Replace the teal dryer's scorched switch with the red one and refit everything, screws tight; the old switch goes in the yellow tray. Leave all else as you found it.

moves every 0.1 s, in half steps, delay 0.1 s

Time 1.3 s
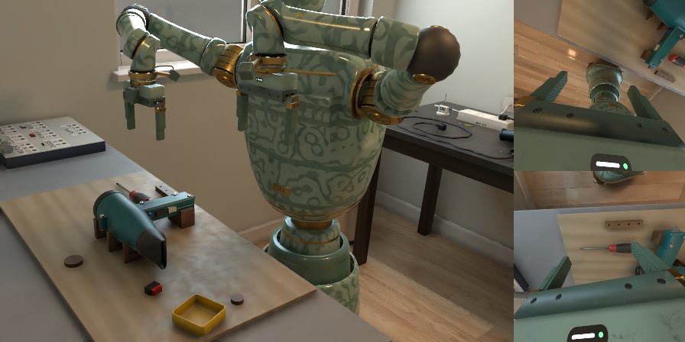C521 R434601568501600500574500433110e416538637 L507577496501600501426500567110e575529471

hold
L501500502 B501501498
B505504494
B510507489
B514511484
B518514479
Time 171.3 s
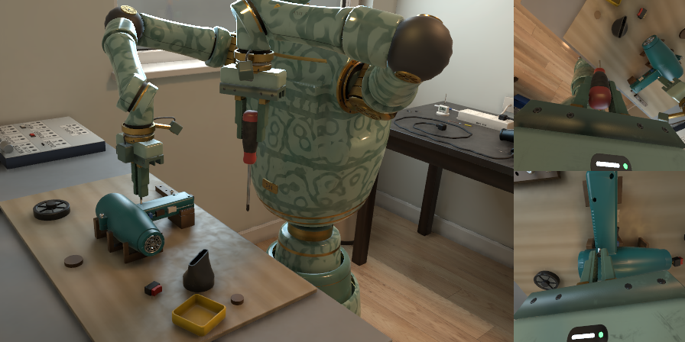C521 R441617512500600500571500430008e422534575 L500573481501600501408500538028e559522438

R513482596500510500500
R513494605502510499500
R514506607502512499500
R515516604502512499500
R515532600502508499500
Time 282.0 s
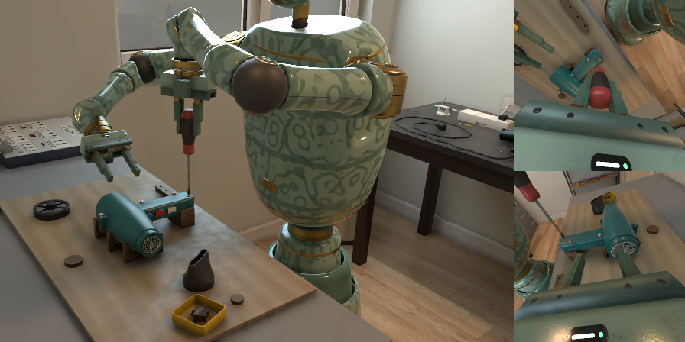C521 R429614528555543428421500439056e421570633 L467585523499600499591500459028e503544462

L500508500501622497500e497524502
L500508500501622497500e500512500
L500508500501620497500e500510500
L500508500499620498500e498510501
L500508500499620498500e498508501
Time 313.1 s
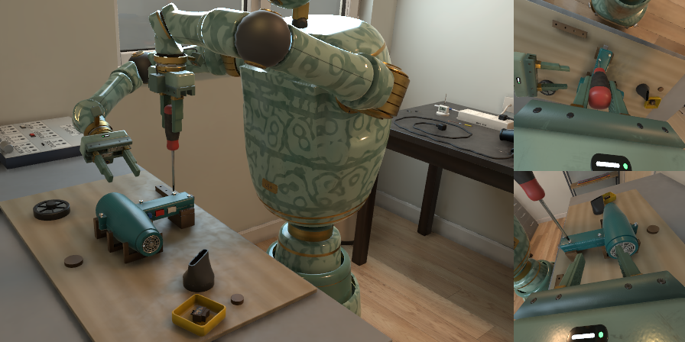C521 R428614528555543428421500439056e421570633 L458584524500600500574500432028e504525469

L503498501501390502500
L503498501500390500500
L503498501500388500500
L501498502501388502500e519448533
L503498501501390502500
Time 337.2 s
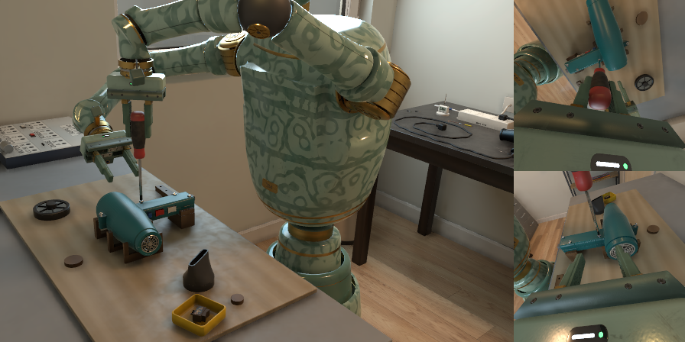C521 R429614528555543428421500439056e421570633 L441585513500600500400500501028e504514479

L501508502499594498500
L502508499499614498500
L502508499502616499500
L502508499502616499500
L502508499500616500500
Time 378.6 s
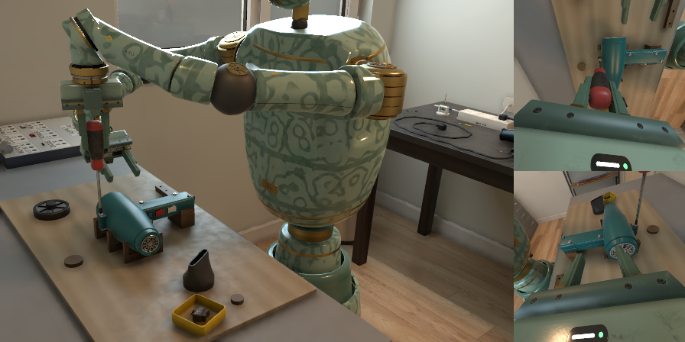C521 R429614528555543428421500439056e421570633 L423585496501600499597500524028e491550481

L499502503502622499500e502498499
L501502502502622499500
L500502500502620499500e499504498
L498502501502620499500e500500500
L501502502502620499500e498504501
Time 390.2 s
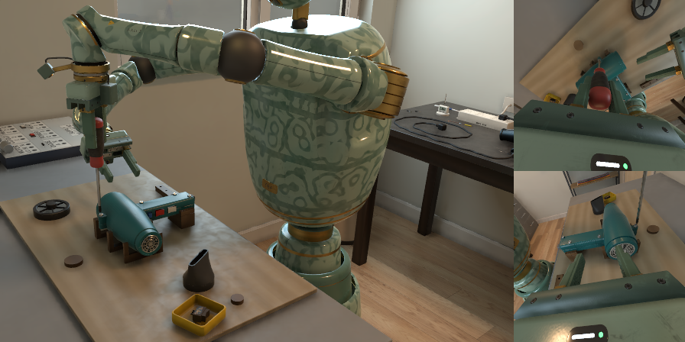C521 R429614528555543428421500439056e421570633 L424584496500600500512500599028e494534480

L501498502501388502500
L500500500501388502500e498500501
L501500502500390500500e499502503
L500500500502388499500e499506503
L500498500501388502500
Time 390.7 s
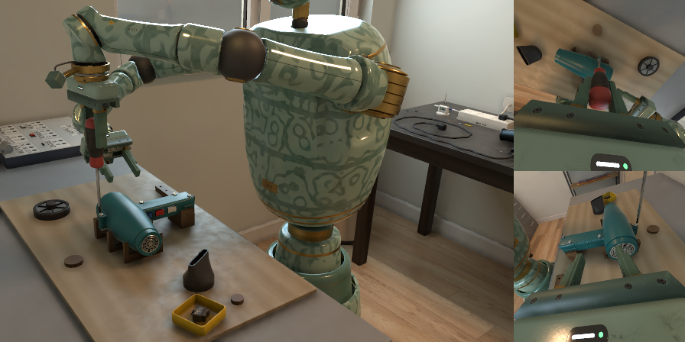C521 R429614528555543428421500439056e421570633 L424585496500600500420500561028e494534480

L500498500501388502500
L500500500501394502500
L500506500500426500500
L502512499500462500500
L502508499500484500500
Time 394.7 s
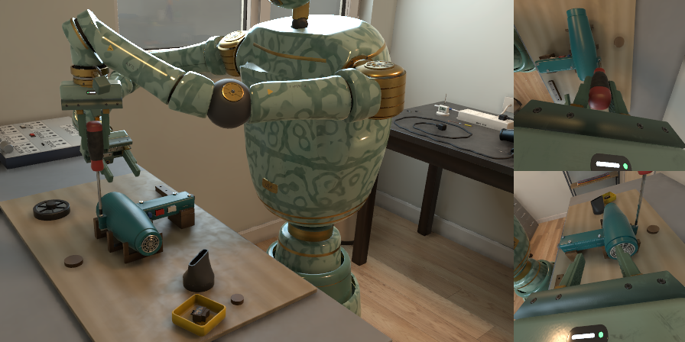C521 R429614528555543428421500439056e421570633 L423585496500600500404500473028e489557487

hold
L502498499500500500500
hold
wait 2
L503498501500452500500e505482484
L503498501500406500500
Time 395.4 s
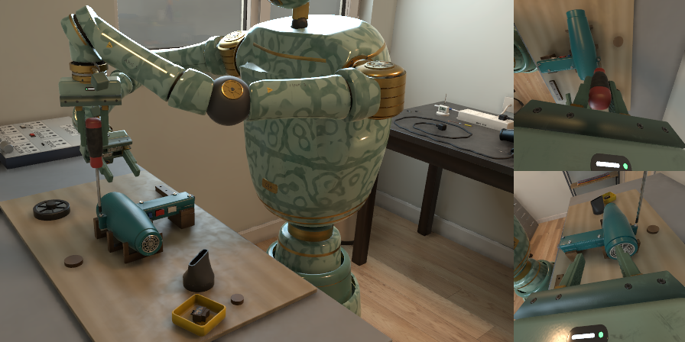C521 R428614528555543428421500439056e421570633 L423584496500600500403500474028e489556487

L502496499501390502500e510466474
L502498499501388502500
L503498498501388502500
L502498499501388502500
L502498499501388502500
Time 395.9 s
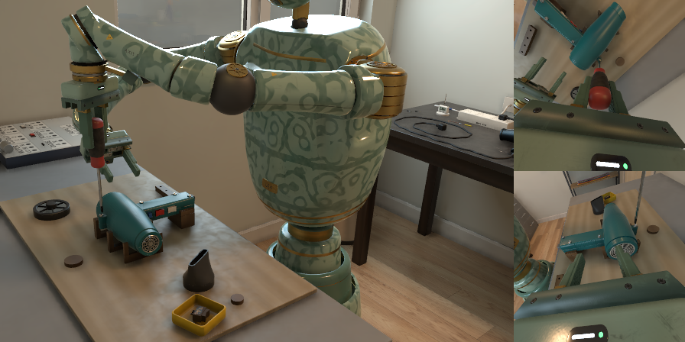C521 R428614528555543428421500439056e421570633 L423584496500600500467500406028e491549482

L502500499500388500500
L503498498500388500500
L504498500500390500500
L503498501500390500500
L503500501501388502500
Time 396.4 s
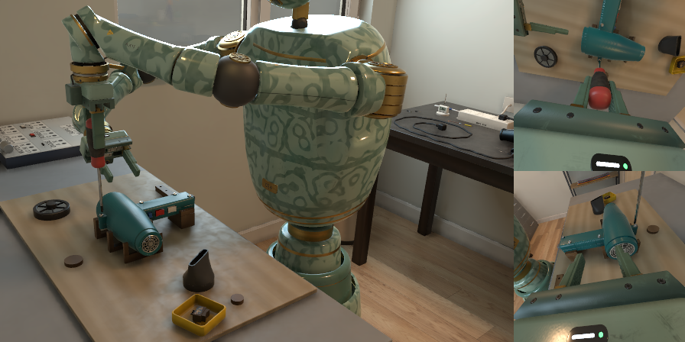C521 R428614528555543428421500439056e421570633 L424584496500600500565500424028e492544479

L503500501499388503500
L503500501500388500500
L503498501500388500500
L503498501501388502500
L503498501501390502500
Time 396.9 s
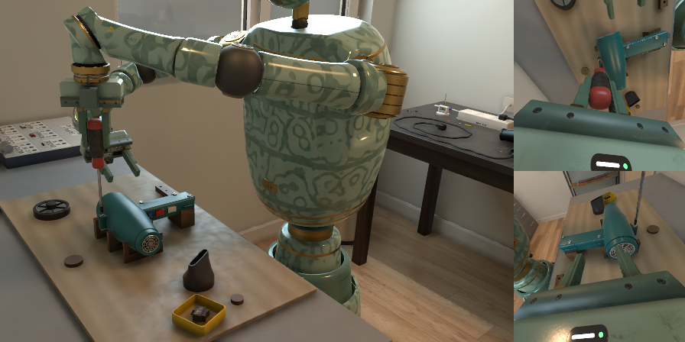C521 R428614528555543428421500439056e421570633 L424585496500600500598500519028e494539479

L503498501501388502500e503470505
L501498502500388500500
L501496502501390502500
L501498502501390502500e500496500
L500498500503388501500e497506499
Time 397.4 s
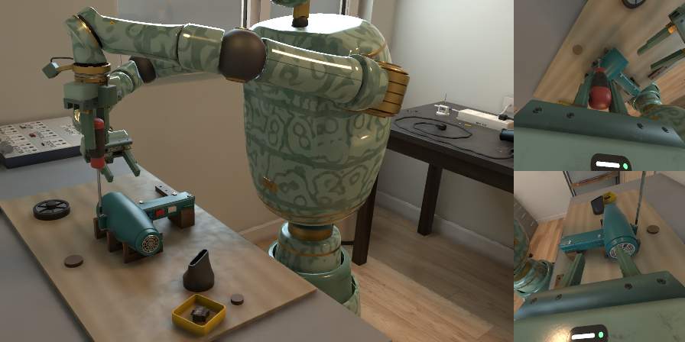C521 R429614529555542428421500439056e421570633 L424585496500600499533501594028e495533480

L499500503503386501500
L501498502500388500500e499502503
L501498502500388500500
L500500500501390502500e499502498
L500498500501388502500
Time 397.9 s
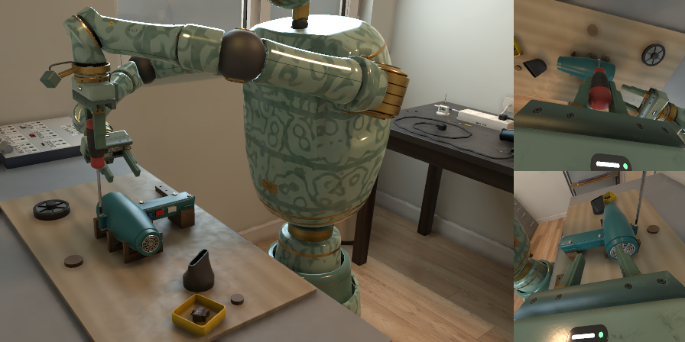C521 R429614529555543428421500439056e421570633 L424585497500600500434500575028e494534480

L501498502501388502500e501494502
L500498500500388500500
L500500500500396500500
L500506500501428502500
L503512501501462502500
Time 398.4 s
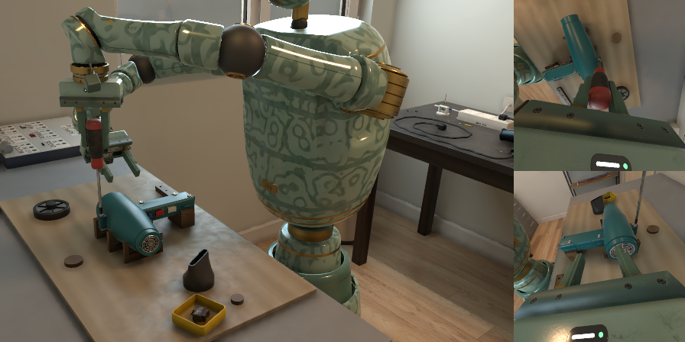C521 R428614528555543428421500439056e421570633 L423585496501600500402500482028e494532481

L502508499500484500500
hold
hold
hold
L503504501500548500500
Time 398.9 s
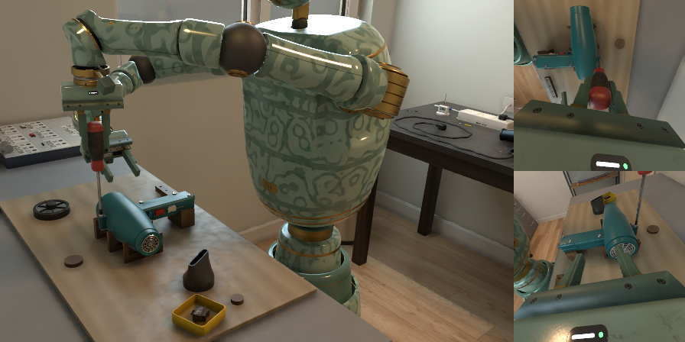C521 R428614528555543428421500439056e421570633 L423586496500600500406500465028e495531481

L503504501499596498500
L501504502499612498500
L503504501499614498500
L503504501499616498500
L502504499502614499500
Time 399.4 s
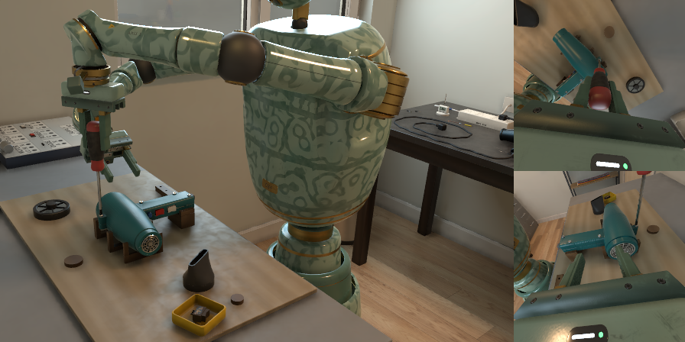C521 R429614528555543428421500439056e421570633 L424586497500600499408500539028e494535479

L502504499502614499500
L500504500502614499500
L500504500501616497500
L500504500502616499500e497518499
L500504500502614499500
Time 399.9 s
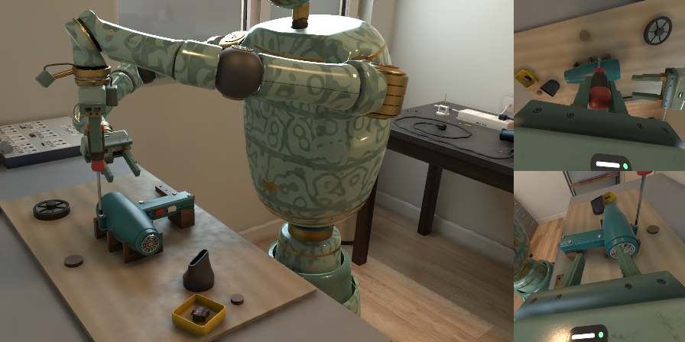C521 R429614528555543428421500439056e421570633 L424586496500600499488501599028e493542479

L501504502502616499500
L501504502502616499500
L500504500502614499500
L500504500502616499500
L499504503502616499500
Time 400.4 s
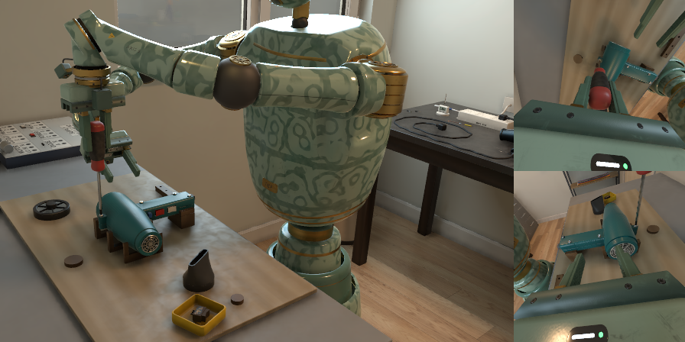C521 R429614528555543428421500439056e421570633 L424586496500600499580501559028e493546479

L499504503502616499500
L499504503503616496500
L500504500503616496500e497514506
L501504502503616498500
L501504502502618499500e498508501
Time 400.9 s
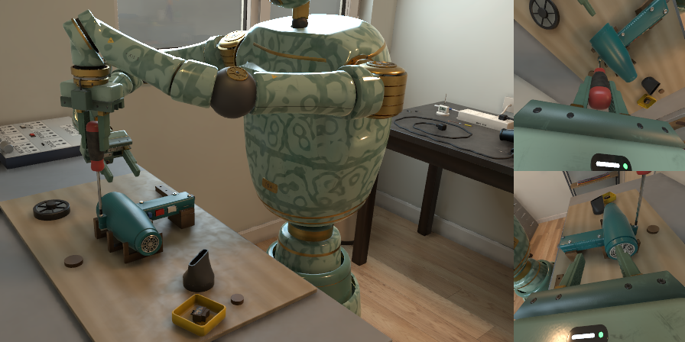C521 R428614528555543428421500439056e421570633 L423586496500600499592500460028e491551481

L502504503501618497500e499498503
L502504503501618497500
L501504502501616497500e497500502
L501504502501596497500
L503504501501570497500
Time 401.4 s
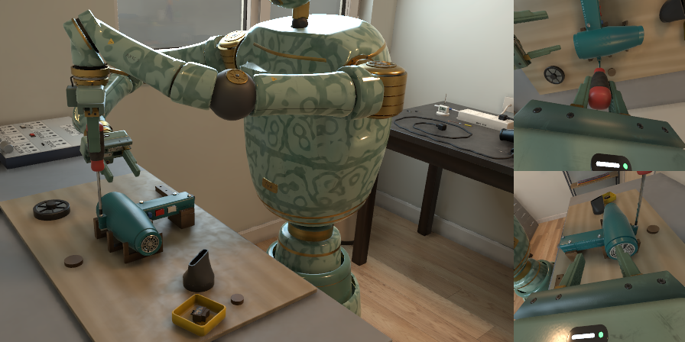C521 R429614528555543428421500439056e421570633 L423586496499600499513499401028e491551481

L501504502501542497500
L503504501501520497500
hold
hold
L503502501502500499500
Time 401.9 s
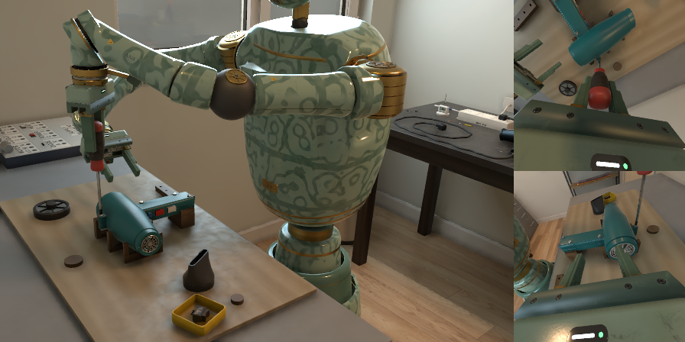C521 R429614528555543428421500439056e421570633 L423586496499600500483499401028e491552482

L503500501502494499500
L503492501501494497500
L503484501
hold
L503494501
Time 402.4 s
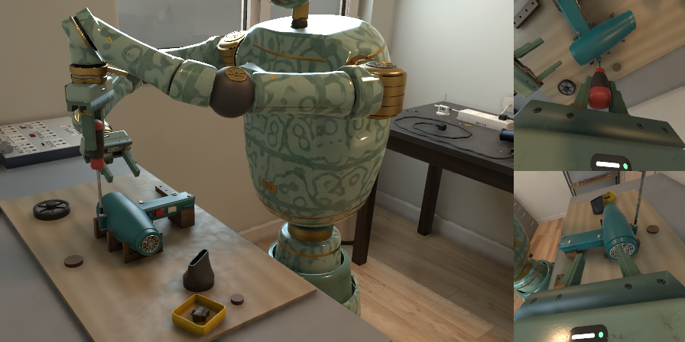C521 R428614528555543428421500439056e421570633 L423584496500600500487500401028e491550482

hold
L500498500
hold
hold
hold
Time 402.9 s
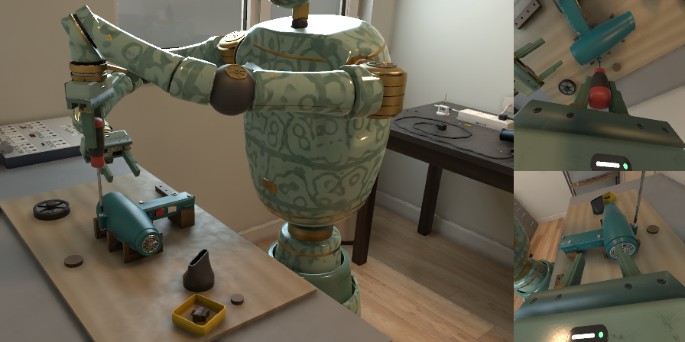C521 R428614528555543428421500439056e421570633 L423584496501600500487500401028e491550483

R502500499500500500496 L504476503501488502500
L509454511501476502500
R501498502 L524452539498464501500
R504494503 L541466569498456501500
R510478506495500496500 L552484581500456500500
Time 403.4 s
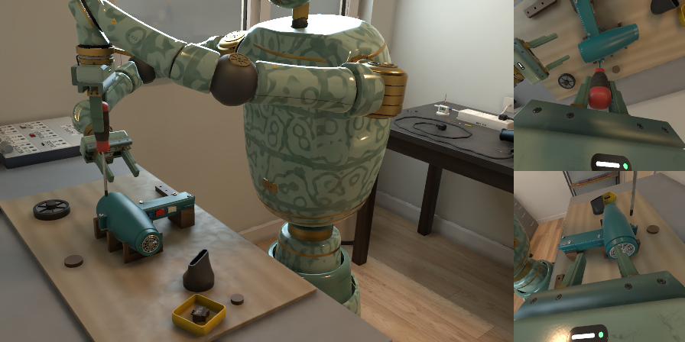C521 R428614528555543428421500439052e421570633 L426576502499600499507499400028e492545482

R522458511488500491500 L559500584502456499500
R532438516481502487500 L562510585503456498500
R540422521477502483500 L562516582502456499500
R543412524476502482500 L554518568502458499500
R542414522476502482500 L545518551502464499500
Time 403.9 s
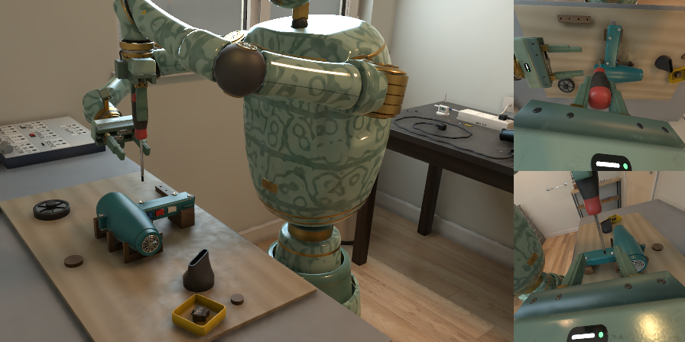C521 R436599532558525423420499440052e424569641 L442578524499600499547500412028e495539477

R536428519479500484500 L532516532502474499500
R527442515483500487500 L521512520502484499500
R519458510488500491500 L510504510502492499500
R514472508492500493500 L505500504
R507486505
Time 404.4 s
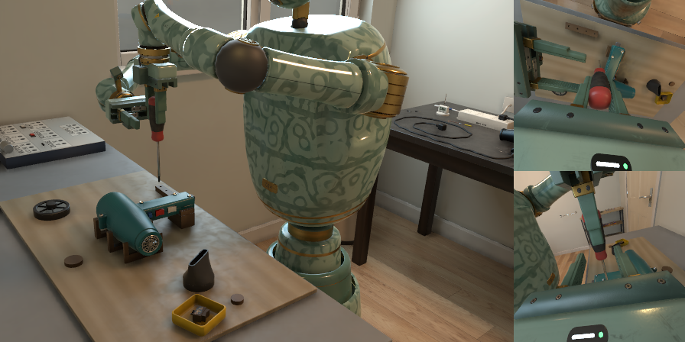C521 R443583536559507419419500441052e428567649 L448581530500600500562500421028e495537476

hold
hold
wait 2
R511500487500500500494
R519498473
R523498467e485506474
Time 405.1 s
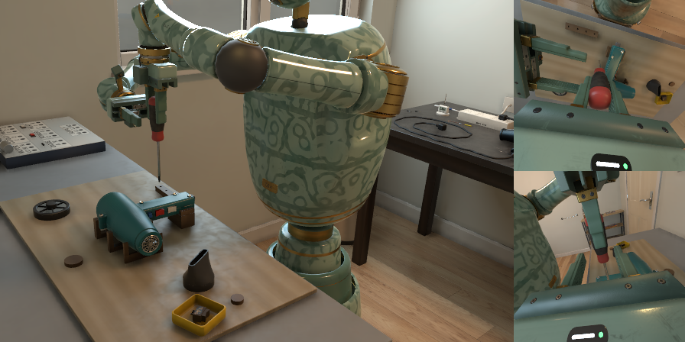C521 R445582536559505419419500441047e428567649 L448581530500600500562500421028e495537476

R521498468
R518498474
R513500483
R507500492
hold
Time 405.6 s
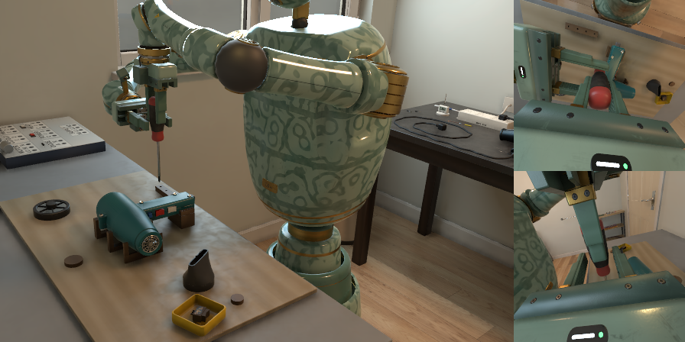C521 R449582528559505419419500441046e425569643 L448581530500600500562500421028e495537476

hold
R501498502500500500460
R501498502500500500460
R500498500500500500460
hold
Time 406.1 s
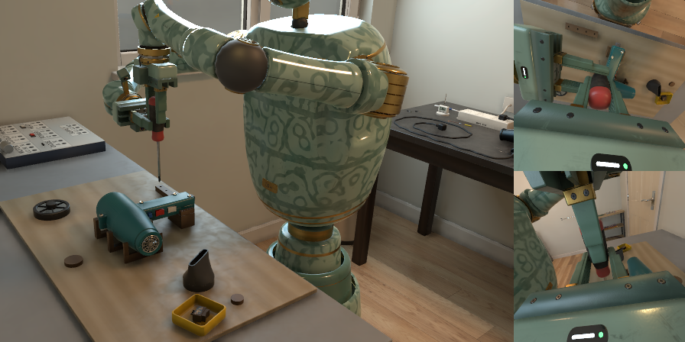C521 R449582528559505419419500441032e425569643 L448581530500600500562500421028e495537476

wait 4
L501500502500500500515
hold
hold
R503500501
L502482499
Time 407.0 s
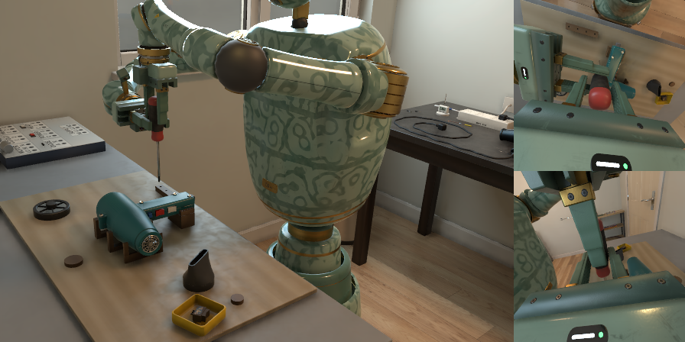C521 R449582528559505419419500441032e425569643 L448581530500600500562500421043e495537476

L503452501
L501430502
L501424502
R499504503507500505500 L514438480500500500536
R495516507520500514500 L538464442
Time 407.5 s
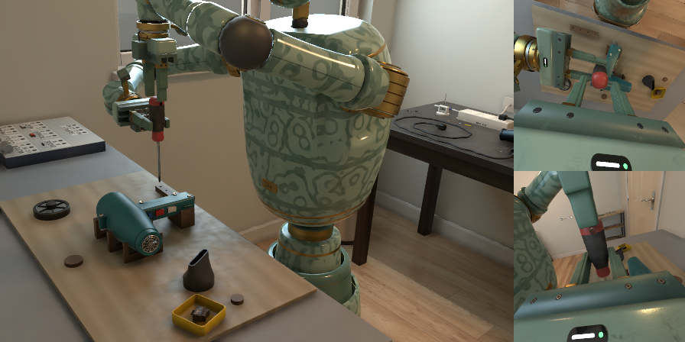C521 R449583528559506419419500441032e425570643 L448566530500600500562500421046e497528479

R492528511533500525500 L554490412497496504500
R489540518546500533500 L559508405492494507500
R484550525555500540500 L555526407486490508500
R478558526556500542500 L551544411479484512500
R475564525556500542500 L548560418473480517500
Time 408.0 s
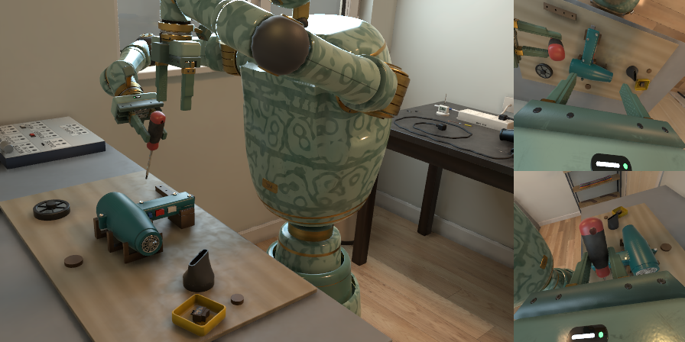C521 R446593533551551430419500441032e423559643 L462567507494600493566498425079e510526459

R474568526556500542500e478458453 L544570423471478521500e545528449
R471572530557498544500 L542576428469476522500e538530458
R469576531557498544500 L538580433469474522500e527528471
R468584529556500542500 L535584436467474523500
R468590529556500542500 L535584439467476523500
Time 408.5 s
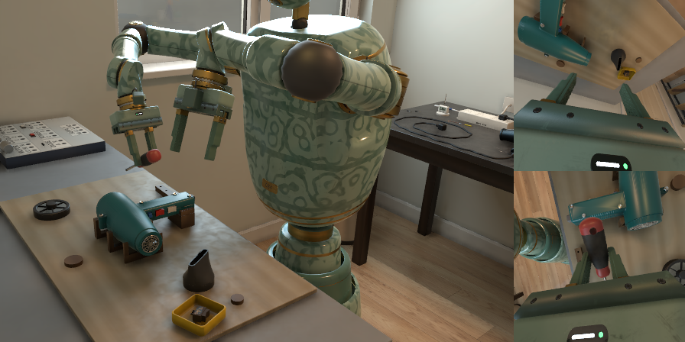C521 R438612540523592469420500440032e418549630 L473588487479591463582495443079e522533446

R474586526547498535500 L532586443470478519500
R482574517533498525500 L529588445473480517500
R492558511520498514500 L523590451477482515500e488556495
R499540507 L518594458480486514500
R504524503 L511590466487492510500
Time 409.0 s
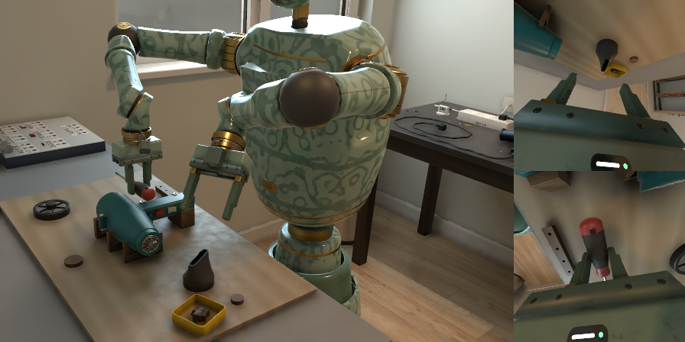C521 R433632545500600500421500439032e414548609 L480612472474574438592499460079e522543444

L503576477
R502500499 L499558487498498501500
L498540492
L498522497
hold
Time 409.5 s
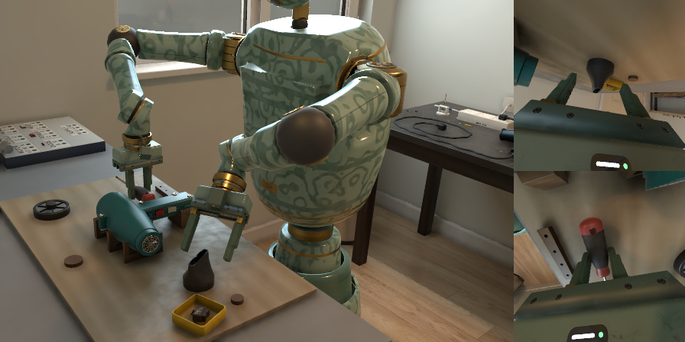C521 R433634545500600500421500439032e414550608 L481629468474570434593500463079e521558444

hold
hold
L501500502
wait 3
R501512502 L498506492500500500494
R503522501 L494514485
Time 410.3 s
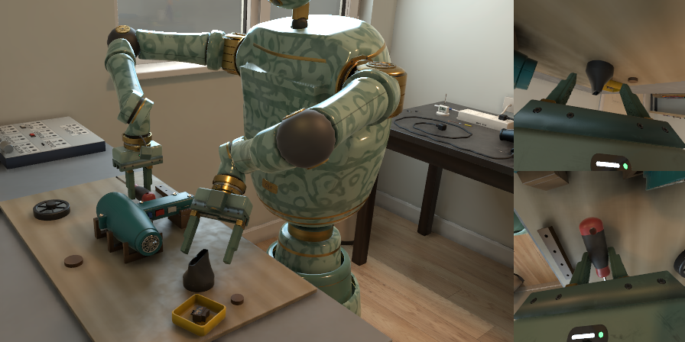C521 R433634545500600500421500439032e414550608 L481630468474571434593500463079e521559444

R502522499 L492520477
R499514498498500501500 L490524474500502500500
L491524475
R501502502500502500514 L494520481
L495512487
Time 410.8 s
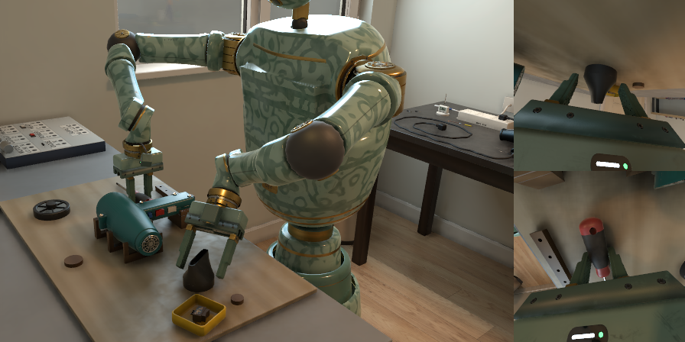C521 R433639545500600499421499439032e414552608 L478635462473571434593500462073e526563442

R501494502500500500500 L498508492500500500460
R501468502 L501504497500500500460
R497444499501498502540 L500498500501500502460
R474432491506484510540 L501486502501500502490
R449434483512470521528 L500474500504498500490
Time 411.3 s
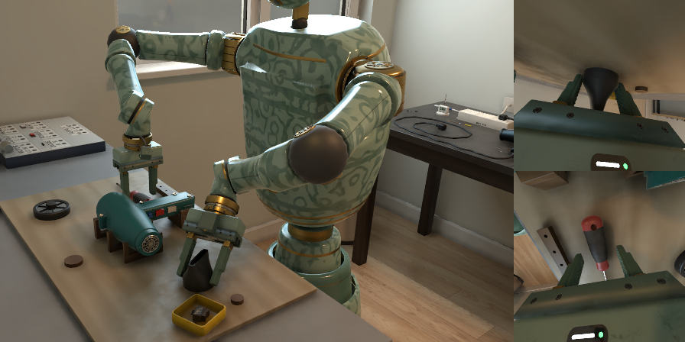C521 R433633545500600499421499439076e414549609 L477637460473571434593500462059e527565441

R425452473517458530500e510436448 L493468499527488503490
R413470469520450535500 L487468501550476506500
R407480465519446538500 L481468504562470509500
R404486464519446538500 L479470507564470508500
R401492464519446538500 L475470509562470509500
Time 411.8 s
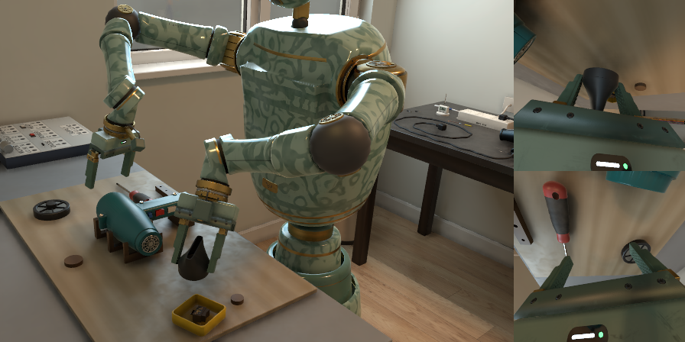C521 R413622538472596508452493412104e417535596 L475630460479587455597512479059e535558437

R406500464519448538500 L474472510563470510500
R424514472514458529500 L473474513563470510500
R445526480509472520500 L471476514565470509500
R468530493504486511500 L468478516565470509500
R487528498 L468480516562470509500
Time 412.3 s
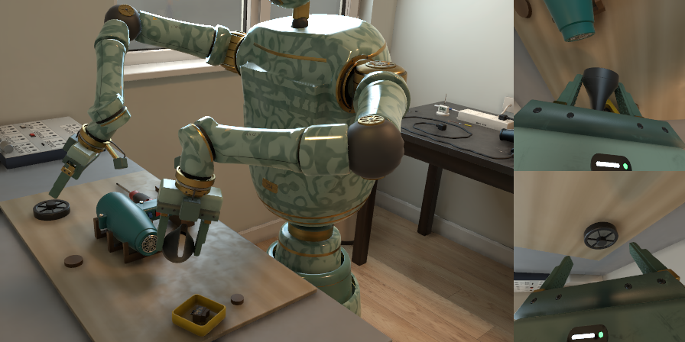C521 R391624530444583504493499400104e419534586 L467622463478597505596521518059e546559433

R497518499 L468480516562470509500
R501506502500500500500 L467480514560470510500
L470484512552474507500
L476488511542480506500
L484492509528486505500
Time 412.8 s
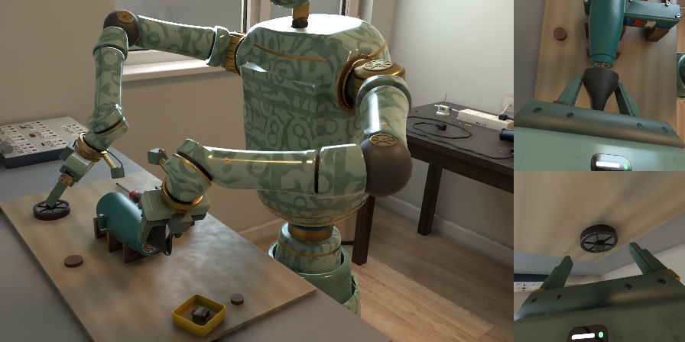C521 R389628529442582503495500400104e419537585 L458617466464580548585507552059e550566433

L490494506518492504500
L495496503510496501500
hold
hold
hold
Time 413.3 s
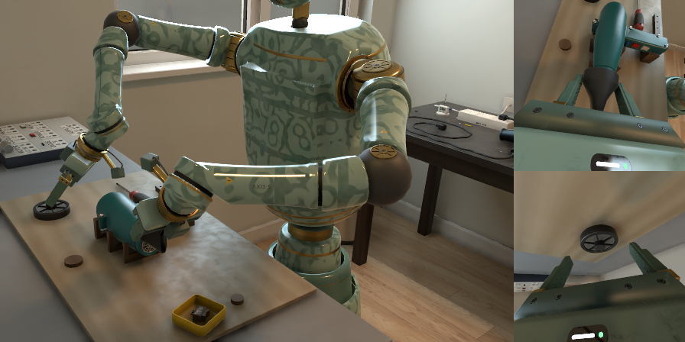C521 R389628529443582503495500400104e418537585 L455616468458570557581500559059e550570434

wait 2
R494508501500500500492
R487518501
R479530500
R477534499
R479530500
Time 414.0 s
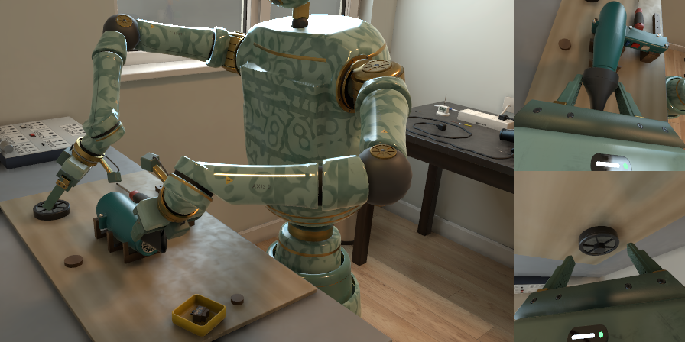C521 R387632529443582503495500400096e418540584 L455616468458571557581500559059e550570434

R485524502
R489516501
R493510499500500500460
R497504499500500500460
R501500502500500500460
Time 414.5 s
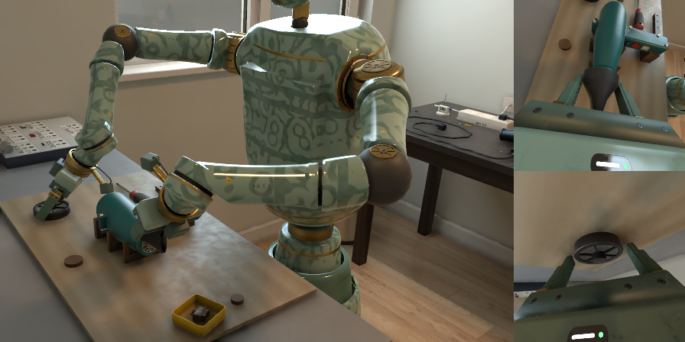C521 R382638529443582503495500400084e418546583 L455616468459571557581500559059e550570434

R501500502500500500490
R501498502500500500490
R501486502500500500490
R503474501498502497490
R522472499486512476500e488500544
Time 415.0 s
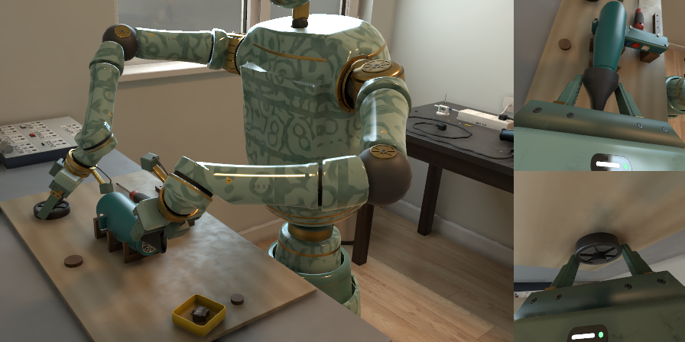C521 R382637530443582503495500400078e418545583 L455616468459571557581500559059e550570434

R542474497474522455500e482512570
R549476498470526446500
R552476494468526443500 L501500502
R552476491469526442500 L504512503
R552478491469528442500 L506524506
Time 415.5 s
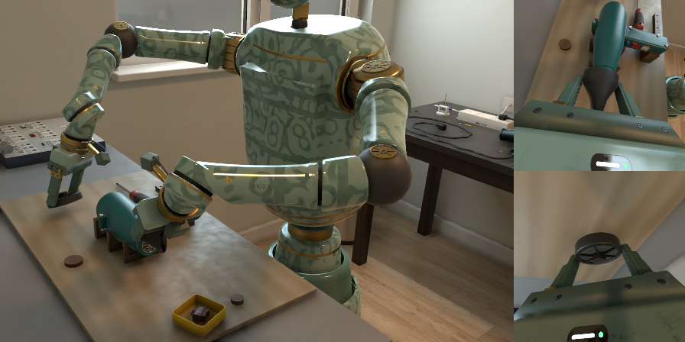C521 R392630529476597492473485405078e414546598 L455616468458571557581500559059e550570434

R554482490468528443500 L508538509
R553484488468528443500 L507546512
R552488487467526441500 L503542514
R553494484467526441500 L500534512497500499500
R553502484469528442500 L499522510
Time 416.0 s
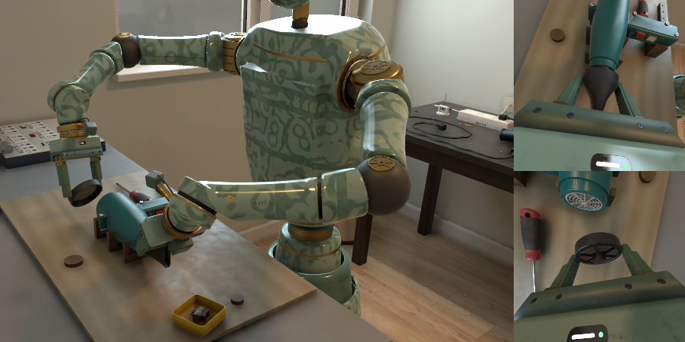C521 R406625525522591464441483421078e414556612 L457626470458570558581500559059e551575435

R552506482470528443500 L499512507
R545508482472524451500 L500506504
R536510482478518462500
R527514483487512477500
R520516486493506488500
